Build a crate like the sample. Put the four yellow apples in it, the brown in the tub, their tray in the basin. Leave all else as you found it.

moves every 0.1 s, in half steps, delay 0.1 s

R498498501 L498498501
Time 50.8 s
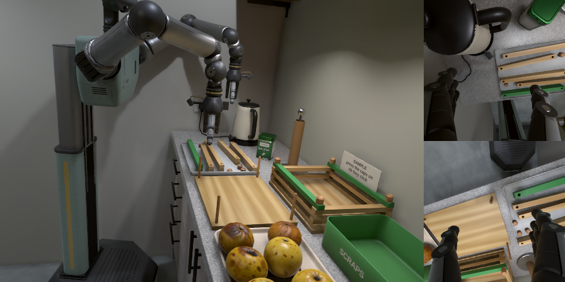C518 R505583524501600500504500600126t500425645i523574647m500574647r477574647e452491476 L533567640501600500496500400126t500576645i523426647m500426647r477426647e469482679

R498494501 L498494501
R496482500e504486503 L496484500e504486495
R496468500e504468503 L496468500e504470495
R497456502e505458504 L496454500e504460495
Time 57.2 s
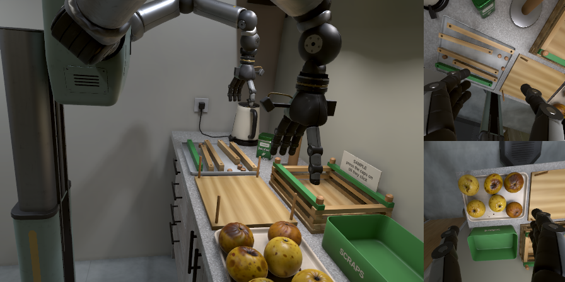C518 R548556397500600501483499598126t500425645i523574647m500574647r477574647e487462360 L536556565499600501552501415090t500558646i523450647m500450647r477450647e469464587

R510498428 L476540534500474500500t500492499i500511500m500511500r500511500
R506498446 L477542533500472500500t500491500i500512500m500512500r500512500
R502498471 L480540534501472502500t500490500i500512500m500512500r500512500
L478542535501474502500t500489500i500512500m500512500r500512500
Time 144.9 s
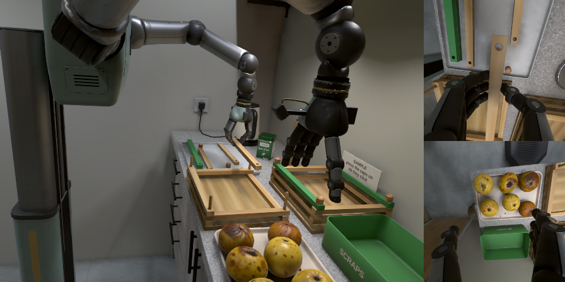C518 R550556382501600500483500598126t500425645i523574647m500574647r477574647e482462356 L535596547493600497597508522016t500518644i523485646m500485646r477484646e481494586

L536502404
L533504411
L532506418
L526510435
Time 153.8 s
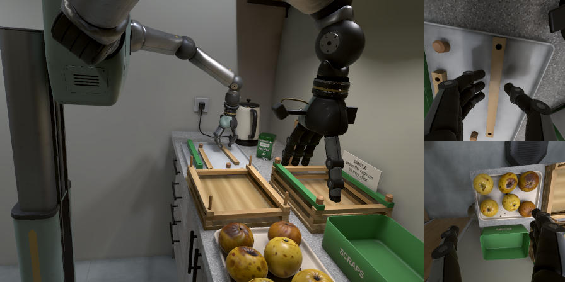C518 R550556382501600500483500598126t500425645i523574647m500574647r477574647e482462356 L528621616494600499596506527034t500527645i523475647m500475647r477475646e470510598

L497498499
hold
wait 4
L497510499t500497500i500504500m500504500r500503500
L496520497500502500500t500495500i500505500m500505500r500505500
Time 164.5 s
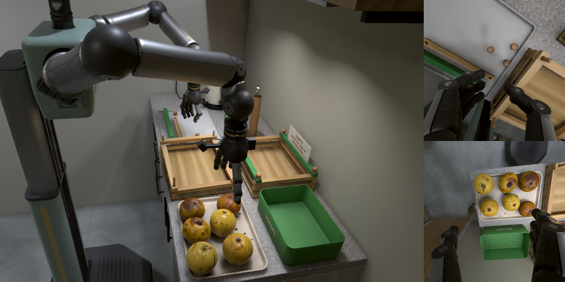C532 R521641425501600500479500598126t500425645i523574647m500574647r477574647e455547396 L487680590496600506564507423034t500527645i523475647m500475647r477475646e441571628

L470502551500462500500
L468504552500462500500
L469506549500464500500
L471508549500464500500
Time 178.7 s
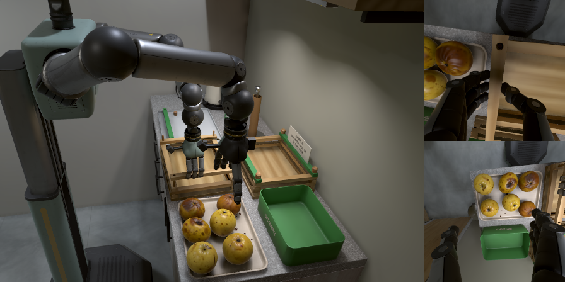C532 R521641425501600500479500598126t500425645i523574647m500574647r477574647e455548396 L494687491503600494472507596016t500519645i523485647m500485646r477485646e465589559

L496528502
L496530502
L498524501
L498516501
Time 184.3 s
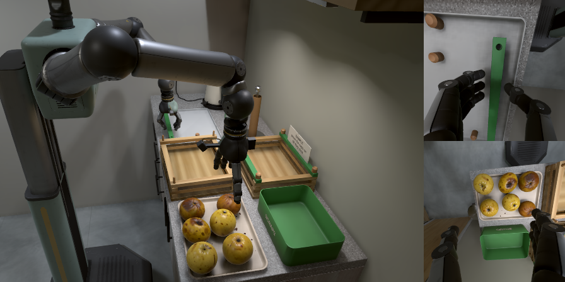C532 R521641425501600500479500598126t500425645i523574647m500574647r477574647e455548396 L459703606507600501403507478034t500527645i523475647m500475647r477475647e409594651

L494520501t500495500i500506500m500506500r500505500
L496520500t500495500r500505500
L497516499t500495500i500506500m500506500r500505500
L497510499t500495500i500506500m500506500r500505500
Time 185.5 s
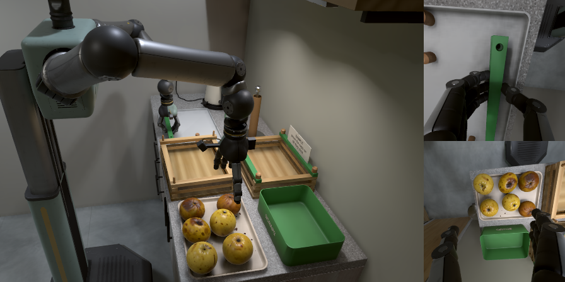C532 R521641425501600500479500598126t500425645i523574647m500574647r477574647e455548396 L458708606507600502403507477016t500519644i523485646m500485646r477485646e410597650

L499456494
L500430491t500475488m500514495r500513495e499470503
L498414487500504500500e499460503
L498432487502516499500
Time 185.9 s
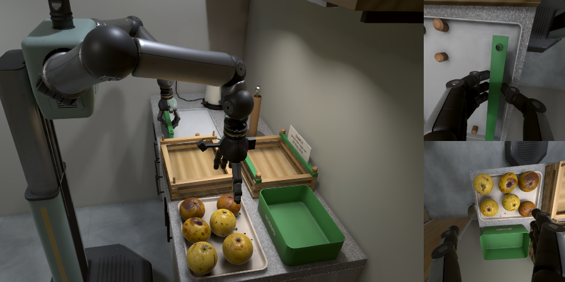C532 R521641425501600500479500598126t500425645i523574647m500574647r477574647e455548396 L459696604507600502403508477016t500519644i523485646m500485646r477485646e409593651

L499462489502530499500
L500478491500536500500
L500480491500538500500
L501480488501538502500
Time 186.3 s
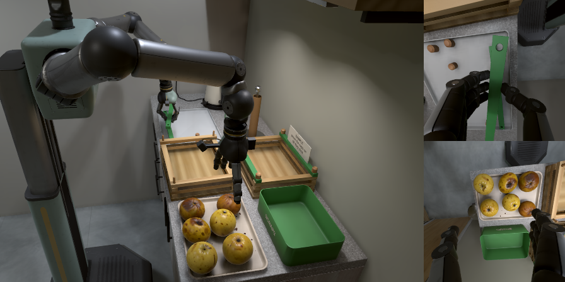C532 R521641425501600500479500598126t500425645i523574647m500574647r477574647e455548396 L459688602508600501400508499016t500519644i523485646m500485646r477485646e408588652

L500482487501538502500
L499482485500538500500
L498484483500538500500
L500486482502538499500e517490494
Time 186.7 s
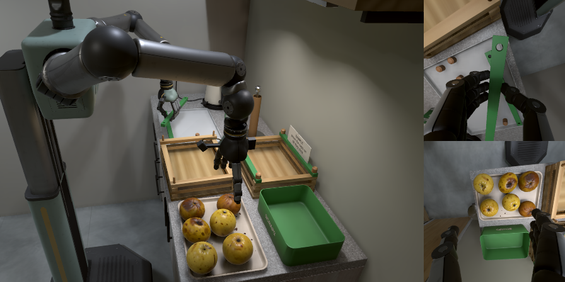C532 R521641425501600500479500598126t500425645i523574647m500574647r477574647e455548396 L459684599507600499404507527016t500519644i523485646m500485646r477485646e409587651

L502486481502538499500e519490493
L501488479500536500500e517492494
L499492480500536500500e515492495
L501492479499538498500
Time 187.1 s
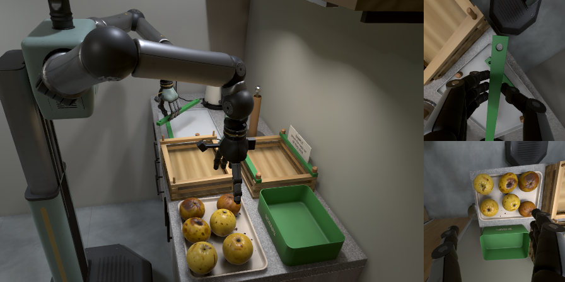C532 R521641425501600500479500598126t500425645i523574647m500574647r477574647e455548396 L460682594507600497415507553016t500519644i523485646m500485646r477485646e412585650

L500492478500538500500
L500494478500536500500
L501496479500536500500
L500498478500538500500
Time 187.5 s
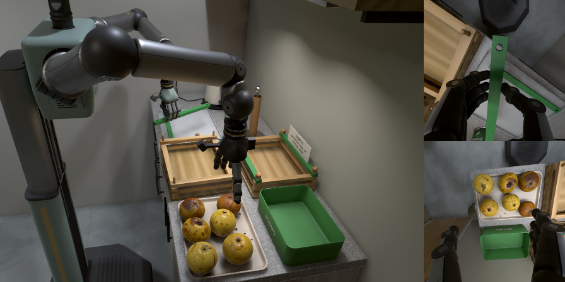C532 R521641425501600500479500598126t500425645i523574647m500574647r477574647e455548396 L460681590506600495434507575016t500519644i523485646m500485646r477485646e415584649

L500496478501538497500
L500496478501538497500
L501498479500538500500
L501500479500536500500e526490485
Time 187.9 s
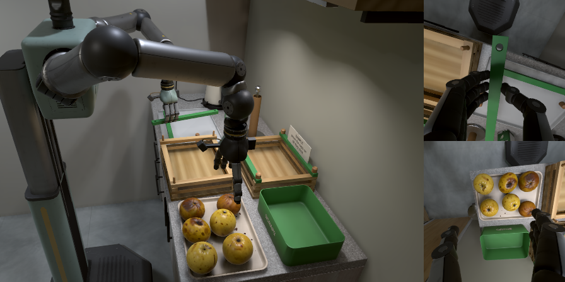C532 R521641425501600500479500598126t500425645i523574647m500574647r477574647e455548396 L461680585505600494455507589016t500519644i523485646m500485646r477485646e419584647

L500500478500536500500e526494485
L500498478499538498500e520494487
L500498478499538498500e520496487
L501498479500536500500
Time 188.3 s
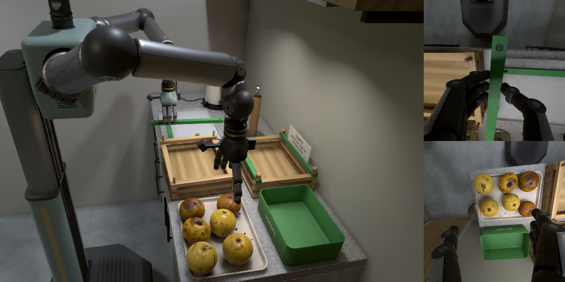C532 R521641425501600500479500598126t500425645i523574647m500574647r477574647e455548396 L462680580503600493485507599016t500519644i523485646m500485646r477485646e424583644

L501498479500536500500
L501498479500538500500
L500498478499538498500
L500500478499536498500
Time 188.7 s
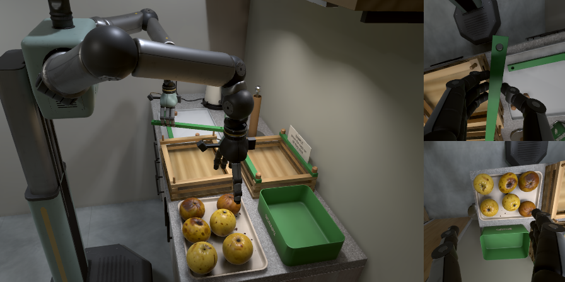C532 R521641425501600500479500598126t500425645i523574647m500574647r477574647e455548396 L462680575501600493510507599016t500519644i523485646m500485646r477485646e429582641

L500498478502536499500
L501498479502538499500
L501498479499538498500
L500498478499536498500e520492483
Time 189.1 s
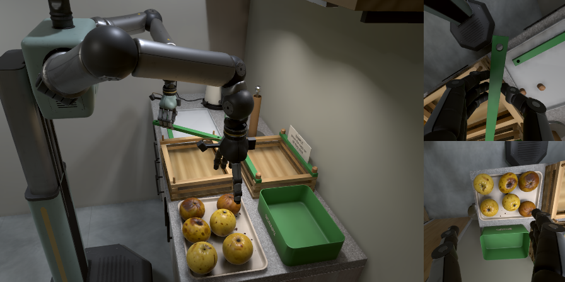C532 R521641425501600500479500598126t500425645i523574647m500574647r477574647e455548396 L463680570499600493541506591016t500519644i523485646m500485646r477485646e434582637

L500498478500536500500e525490478
L501498479500536500500e524494477
L501500479500536500500
L499500480500538500500
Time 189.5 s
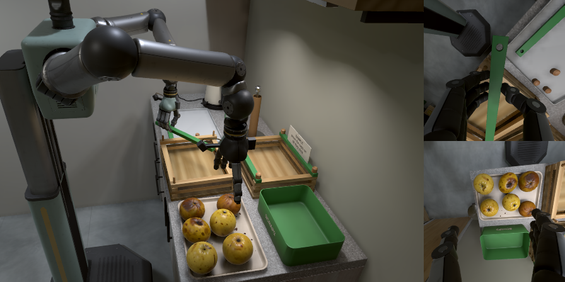C532 R521641425501600500479500598126t500425645i523574647m500574647r477574647e455548396 L464680565497600494564507576016t500519644i523485646m500485646r477485646e439580632

L499500480499538498500
L501498479499538498500
L500500478500536500500
L501500475500536500500
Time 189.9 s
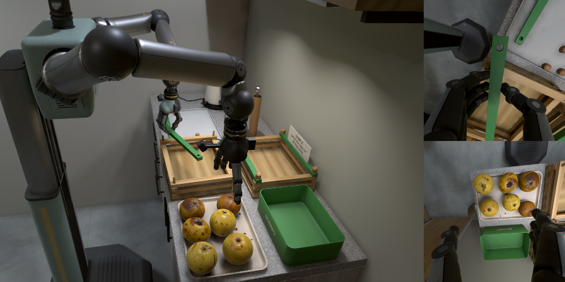C532 R521641425501600500479500598126t500425645i523574647m500574647r477574647e455548396 L464681560496600495584506555016t500519644i523485646m500485646r477485646e444580627

L500500473499534498500r500514494
L502502468499530498500
L501504466500524500500e527496464
L500502478500514500500
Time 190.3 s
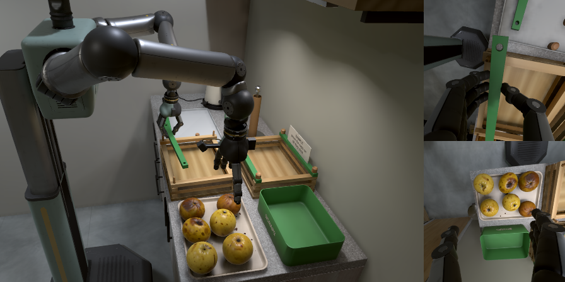C532 R521641425501600500479500598126t500425645i523574647m500574647r477574647e455548396 L465681553495600497594506533016t500519644i523485646m500485646r477485646e449580621

hold
hold
hold
hold
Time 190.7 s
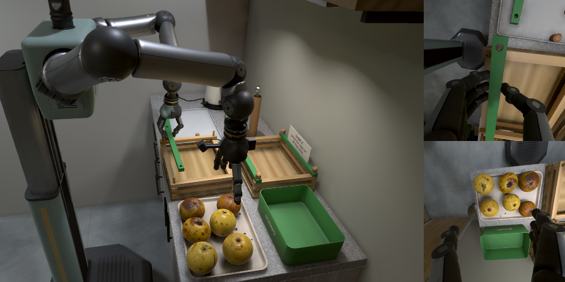C532 R521641425501600500479500598126t500425645i523574647m500574647r477574647e455548396 L465682551494600497595506529016t500519644i523485646m500485646r477485646e451579617

hold
L496500502
hold
hold
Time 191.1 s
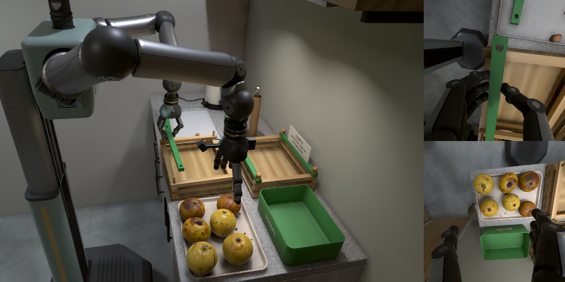C532 R521641425501600500479500598126t500425645i523574647m500574647r477574647e455548396 L465682551494600497595506529016t500519644i523485646m500485646r477485646e451579618

L497498504
hold
L497500499
L499506485500504500500
L501512470500506500500
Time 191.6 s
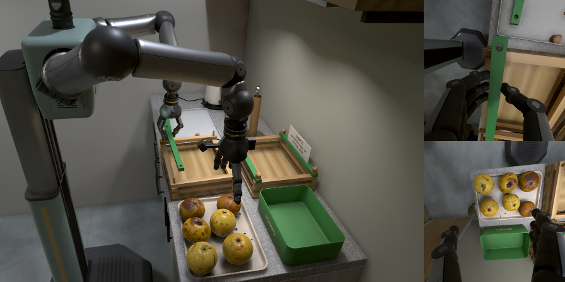C532 R521641425501600500479500598126t500425645i523574647m500574647r477574647e455548396 L465682551494600497595506529016t500519644i523485646m500485646r477485646e451579618

L502510472
L500508482
hold
hold
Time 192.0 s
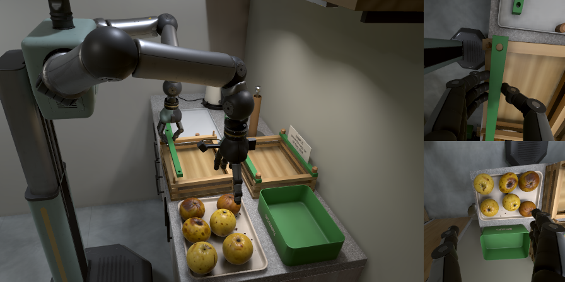C532 R522641424501600500479500598126t500425645i523574647m500574647r477574647e455548396 L466684546494600497596506527016t500519644i523485646m500485646r477485646e454581612

hold
L498498501
hold
hold
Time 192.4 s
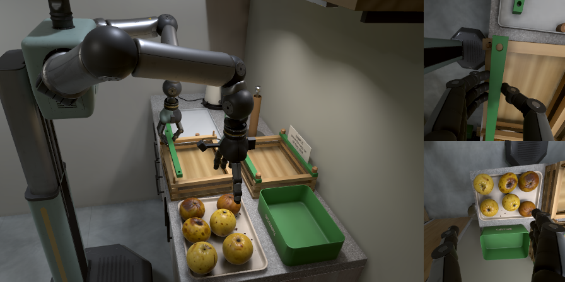C532 R521641425501600500479500598126t500425645i523574647m500574647r477574647e455548396 L465684546494600497596506527016t500519644i523485646m500485646r477485646e454582612

hold
hold
hold
L487496500
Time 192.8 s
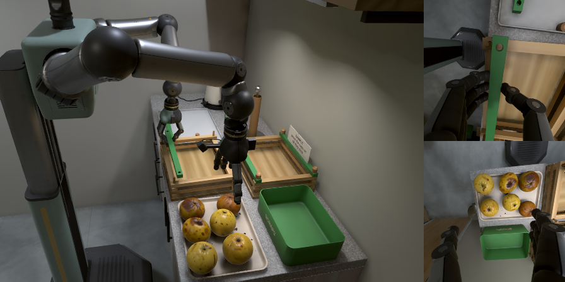C532 R521641424501600500479500598126t500425645i523574647m500574647r477574647e455548396 L466684546494600497596506527016t500519644i523485646m500485646r477485646e454582612

L477496498
L476496497
L479498498
L484500499
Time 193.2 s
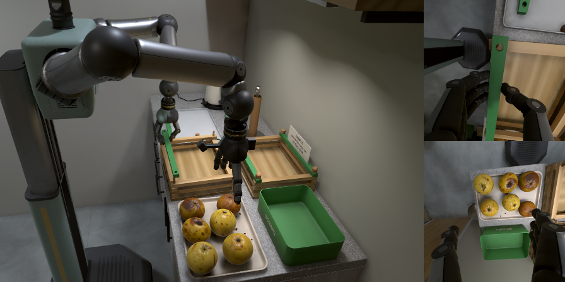C532 R521641425501600500479500598126t500425645i523574647m500574647r477574647e455548396 L462684545494600497596506527016t500519644i523485646m500485646r477485646e454582612

L489502501
L496506502
L498508501
L498508501
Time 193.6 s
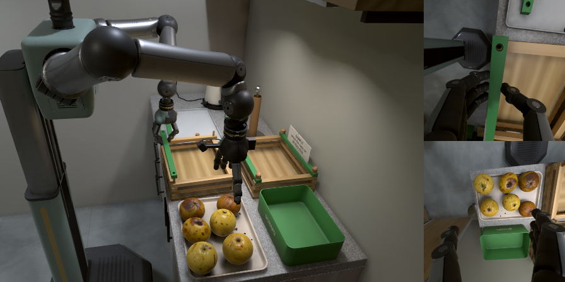C532 R521641425501600500479500598126t500425645i523574647m500574647r477574647e455548396 L461685545494600497596506527016t500519644i523485646m500485646r477485646e454583612

L496508502
hold
hold
hold
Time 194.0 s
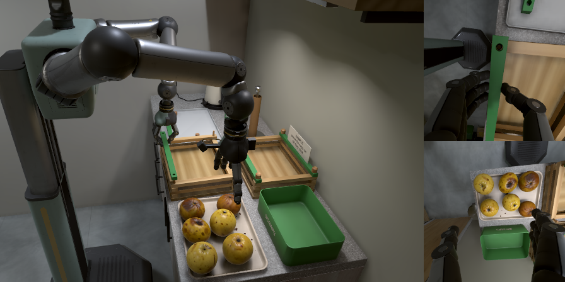C532 R521641425501600500479500598126t500425645i523574647m500574647r477574647e455548396 L461687545494600497596506527016t500519644i523485646m500485646r477485646e455584612

L497502499
L497506499
L498514501
L498522501
L498522501
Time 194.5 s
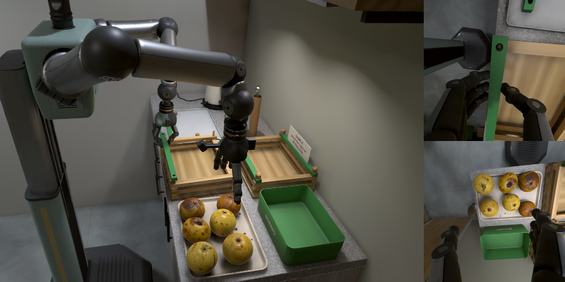C532 R521641425501600500479500598126t500425645i523574647m500574647r477574647e455548396 L460688545494600497596506527016t500519644i523485646m500485646r477485646e455585612

L498516501
hold
hold
hold
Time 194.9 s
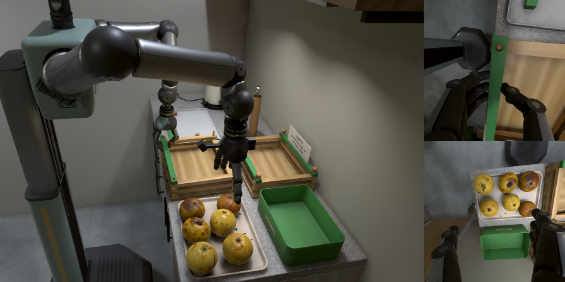C532 R521641425501600500479500598126t500425645i523574647m500574647r477574647e455548396 L461692545494600497596506527016t500519644i523485646m500485646r477485646e455588611

hold
Lt500481492i500510496m500510496r500511495
Lt500493498i500503499m500504499r500504499
Lt500501500i500499500m500499500r500499500
hold
Lt500501500i500499500m500499500r500499500
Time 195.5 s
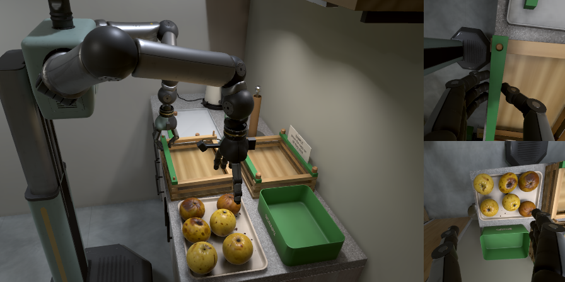C532 R521641425501600500479500598126t500425645i523574647m500574647r477574647e455548396 L461692545494600497596506527017t500519645i523485647m500485647r477484646e455588611

L496494502m500499500r500499500
Re505500504 L496474506t500502500i500497500m500497500r500497500e497476504
L495452516t500507500i500492500m500492500r500493500
L491442545t500508500r500493500
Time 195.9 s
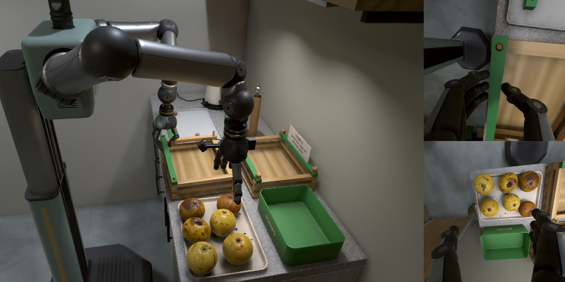C532 R521641425501600500479500598126t500425645i523574647m500574647r477574647e455548396 L461690545494600497596506527022t500521645i523483647m500482647r477482647e455586612

L487448576t500505500
L485468598t500501500
L483490607501500502500
L485500611
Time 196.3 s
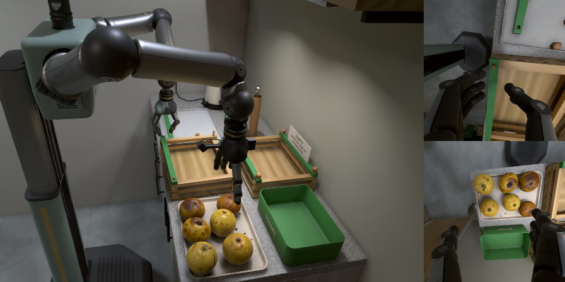C532 R521641424501600501479500598126t500425645i523574647m500574647r477574647e455548396 L459680559495600497596506527035t500528645i523476647m500475647r477476647e445578626

L486502608502502499500e422494567
L487502606e417496562
L486500608500502500500e412500556
L485500611e411500550
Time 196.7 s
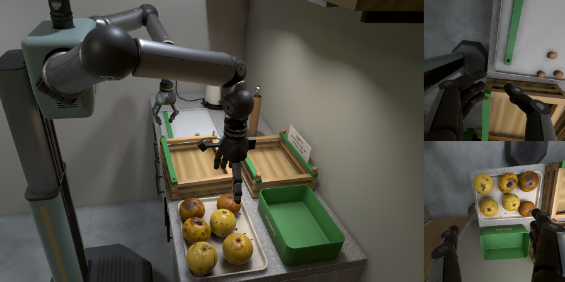C532 R521641425501600500479500598126t500425645i523574647m500574647r477574647e455548396 L456680580494600498596506526034t500527645i523475647m500475647r477475647e427577642

L487502610e417504540
L487502610503502501500
L487504610
L487510606
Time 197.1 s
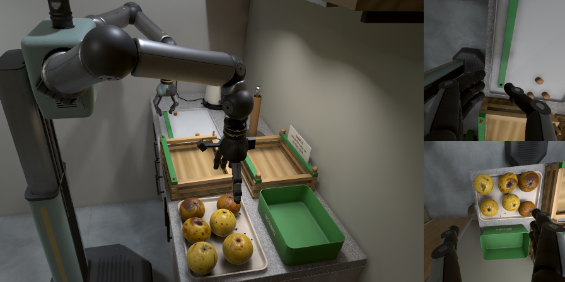C532 R521641425501600500479500598126t500425645i523574647m500574647r477574647e455548396 L453680607493600498597507525034t500527645i523475647m500475647r477475647e407578652

L487520603
L487540597502502499500
L489558584
L490566573
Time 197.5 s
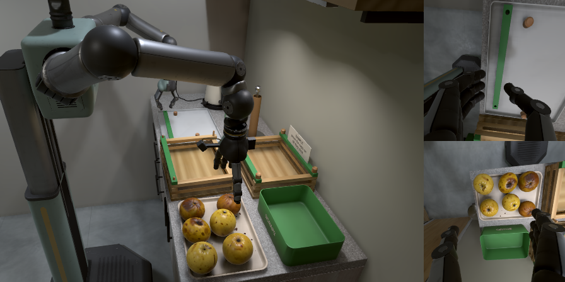C532 R521641425501600500479500598126t500425645i523574647m500574647r477574647e455548396 L451686630493600498597507524034t500527645i523475647m500475647r477475647e394582656

Re505500506 L493568564e498532501
L493562548e502536499
L493554535e505526497
L496536522e510512497
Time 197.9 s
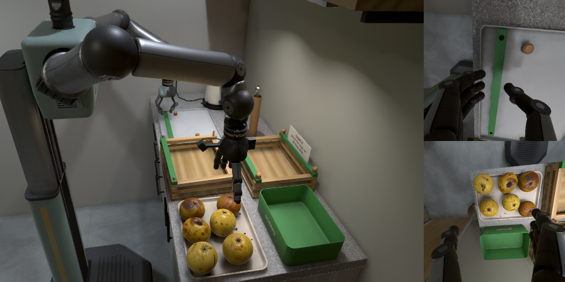C532 R521641425501600500479500598126t500425645i523574647m500574647r477574647e455548396 L449701644493600498597507524034t500527645i523475647m500475647r477475647e393589656

L497522511
hold
L499500498
hold
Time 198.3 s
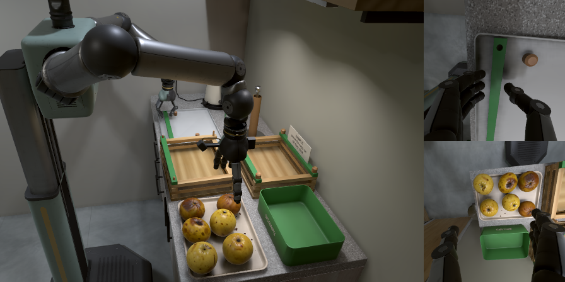C532 R521641425501600500479500598126t500425645i523574647m500574647r477574647e455547396 L448706648493600499597507524034t500527645i523475647m500475647r477475647e394591656

hold
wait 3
L498498496
hold
L499498498
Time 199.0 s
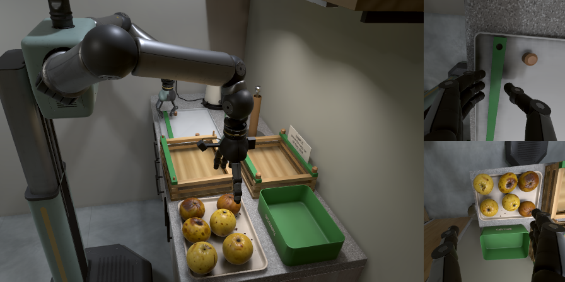C532 R521641425501600500479500598126t500425645i523574647m500574647r477574647e455547396 L449706647493600499597507524034t500527645i523475647m500475647r477475647e394591656

hold
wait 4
L499508498500502500500t500496500i500504500m500504500r500504500
L499520498t500495500i500506500m500506500r500505500
L498522501t500495500r500505500
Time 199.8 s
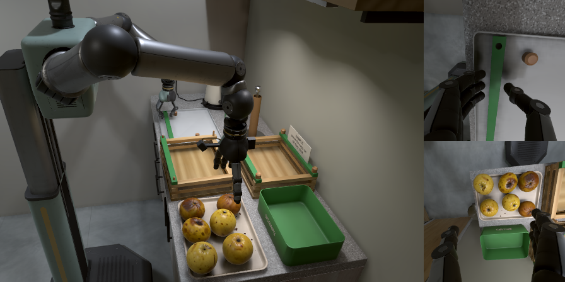C532 R521641425501600500479500598126t500425645i523574647m500574647r477574647e455547396 L449707647493600499597507523033t500526645i523476647m500475647r477476647e395591655

L498518501t500495500i500506500m500506500r500506500
L499510498t500495500i500506500m500506500r500505500
L496504497t500495500i500506500m500506500r500505500
L497500499t500498500i500506500m500506500r500506500
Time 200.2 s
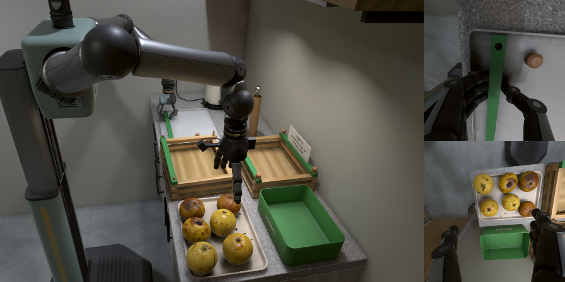C532 R521641425501600500479500598126t500425645i523574647m500574647r477574647e455547396 L449711647493600499597507523020t500520645i523483647m500483647r477483647e397592655

Lt500495499i500503499m500503499r500503499
Lt500485494i500508497m500507497r500507497
Lt500476489i500512495m500512495r500511495
Lt500473486i500513494m500513494r500513494
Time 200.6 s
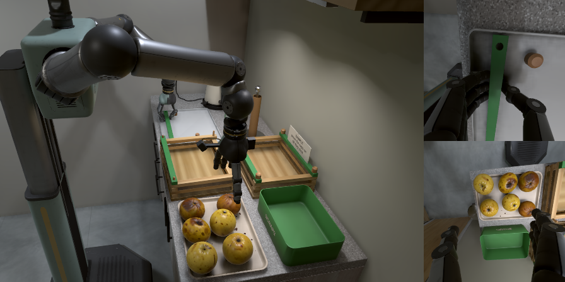C532 R521641425501600500479500598126t500425645i523574647m500574647r477574647e455547396 L449711647493600499597507523018t500520645i523485647m500485647r477484647e397592655

L497496499t500473487i500514494m500514494r500513495
L496478497
L500454496
L504424494
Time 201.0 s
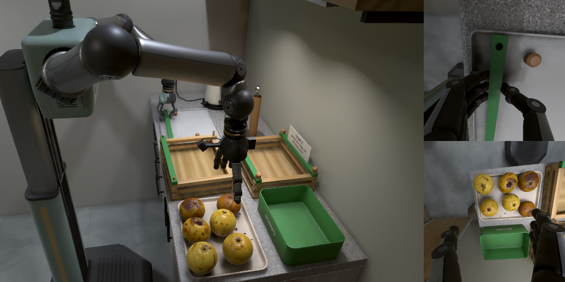C532 R521641425501600500479500598126t500425645i523574647m500574647r477574647e455547396 L449708647493600499597507523016t500519644i523485647m500485647r477485646e396592655

L506402490
L515398477
L526404462
L542428442e546472490
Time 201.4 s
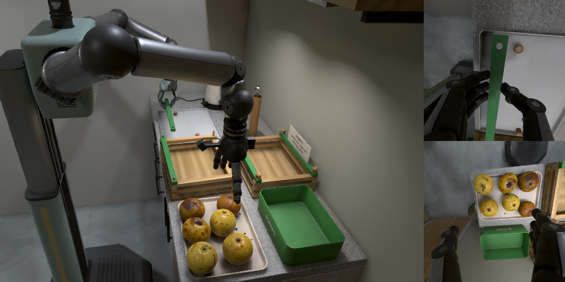C532 R521641425501600500479500598126t500425645i523574647m500574647r477574647e455547396 L452688643494600499597506523016t500519644i523485647m500485647r477485646e391587656

L556454424e571472486
L563478412
L562494410498498501500
L562500410
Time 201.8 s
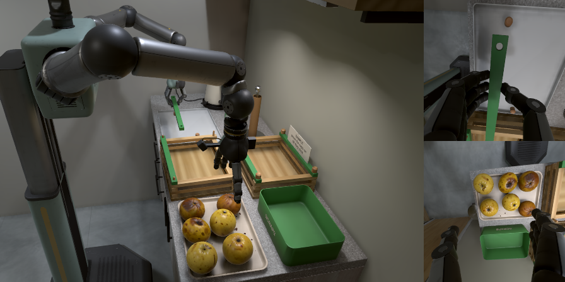C532 R521641425501600500479500598126t500425645i523574647m500574647r477574647e455547396 L464680627493600499597507523016t500519644i523485647m500485647r477485646e403582653

L561498408e596480455
L562498410e593478450
L565496411499498498500e587490446
L562498410e583502442
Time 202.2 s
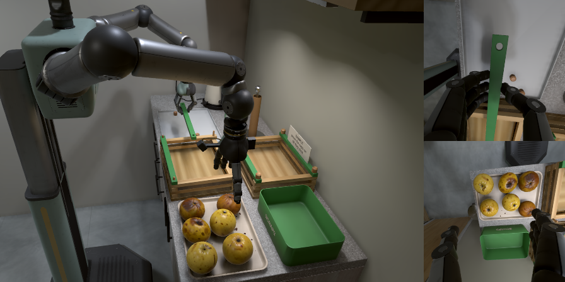C532 R521641425501600500479500598126t500425645i523574647m500574647r477574647e455548396 L478680607493600499597507524016t500519644i523485647m500485647r477485646e423579644

L564498409e582502436
L565500411e580506428
L563500412497500499500e571508428
L563500412e567506421
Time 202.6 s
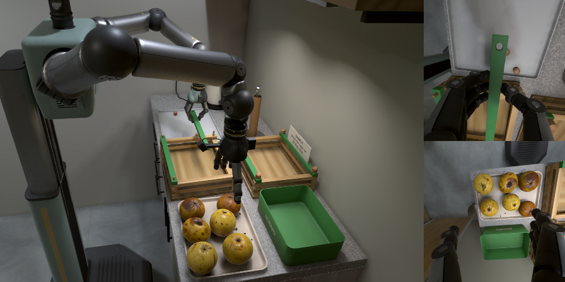C532 R521641425501600500479500598126t500425645i523574647m500574647r477574647e455548396 L493680587493600498597507525016t500519644i523485647m500485647r477485646e441579630

L561500413499498498500e563510416
L557502419e555514418
L553506424e548514415
L542512438
